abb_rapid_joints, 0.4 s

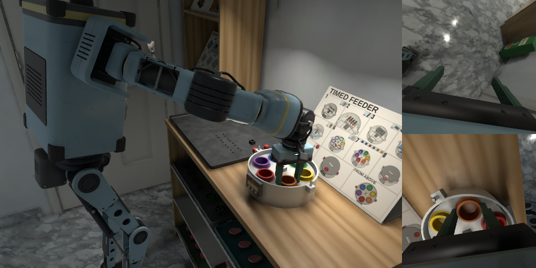R joints 72 86 -82 82 91 -67 -68, 350 -629 881, -1 0 -100, -90 43 1, 53. L joints 29 18 -119 35 -91 45 -122, -17 321 458, -62 17 -76, -26 87 41, 110. Torso joints 495. Base. Camera -340 -1046 1454, 56 68 -47, 77 -64 -1
T_ROB_R: MoveAbsJ [71.6,85.6,-82.4,82.5,90.7,-66.7,-68.0], vmax, fine, tool0;
T_ROB_R: g_MoveTo 52.5;
T_ROB_L: MoveAbsJ [29.4,18.1,-119.0,35.5,-90.7,44.9,-122.2], vmax, fine, tool0;
T_ROB_L: g_MoveTo 110.0;
Set_torso [495.2];
Set_base [0.0,0.0,0.0];

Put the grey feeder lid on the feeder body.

T_ROB_R: MoveAbsJ [71.7,85.7,-82.2,82.7,90.7,-67.0,-68.0], vmax, fine, tool0;
T_ROB_R: g_MoveTo 67.5;
Set_base [0.0,-0.1,0.0];
